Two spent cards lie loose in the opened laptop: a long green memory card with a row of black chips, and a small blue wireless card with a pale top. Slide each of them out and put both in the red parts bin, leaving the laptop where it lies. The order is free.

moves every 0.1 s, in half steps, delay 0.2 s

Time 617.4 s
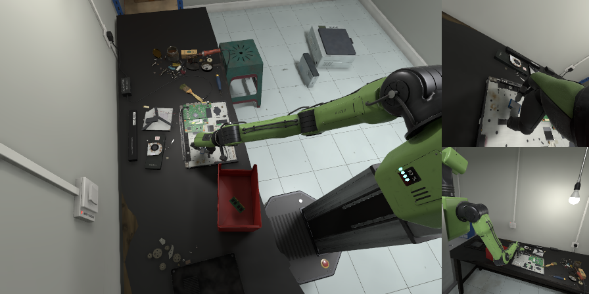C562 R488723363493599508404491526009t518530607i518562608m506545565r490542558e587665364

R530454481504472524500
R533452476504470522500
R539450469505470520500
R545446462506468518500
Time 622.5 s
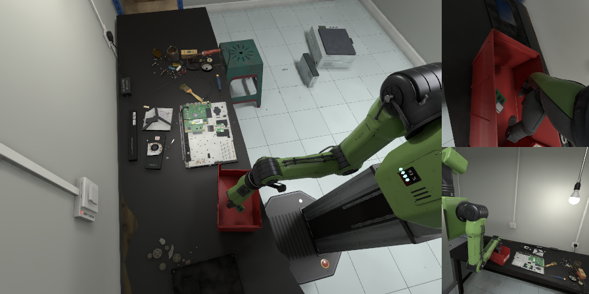C562 R522709313490593537432520430031t516515607i516578608m506543574r490540566e611673330

R503410505488514522500
R498432508482522520500
R496454507479526517500
R497472505477524517500
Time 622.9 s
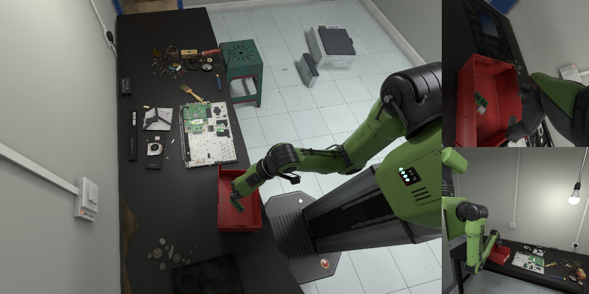C562 R523691314480593531425506434031t516515607i516578608m506543574r490540566e613673331

R499482504477524517500
R501488504475522514500
R500492506474522514500
R498494508472522513500
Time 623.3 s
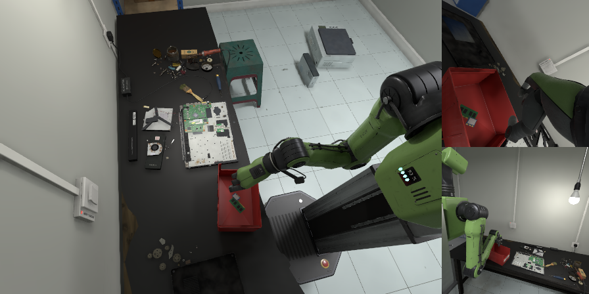C562 R522685314472595517414484452031t516515607i516578608m506543574r490540566e619672337

R498494508472520513500
R498494508472518513500
R498494508472516511500
R498496508477512510500
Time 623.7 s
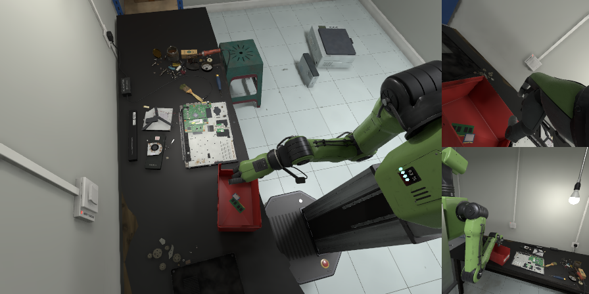C562 R522684315465594502410467471031t516515607i516578608m506543574r490540566e626670344

R498498506481508507500
R499498504486506505500
R499498502491502502500
hold
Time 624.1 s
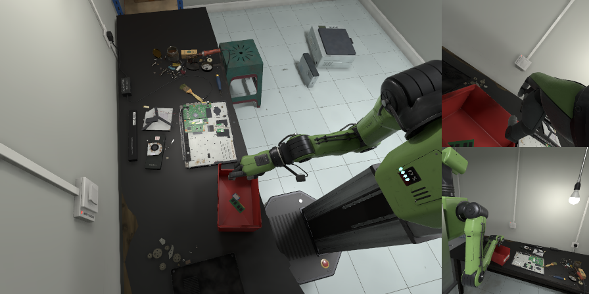C562 R521683316460591492411459482031t516515607i516578608m506543574r490540566e628668350

R500500500500500500500
hold
hold
hold
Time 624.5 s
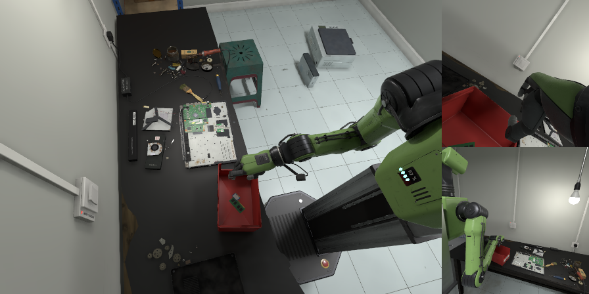C562 R521683316459591490411458483031t516515607i516578608m506543574r490540566e629668351

hold
hold
hold
hold
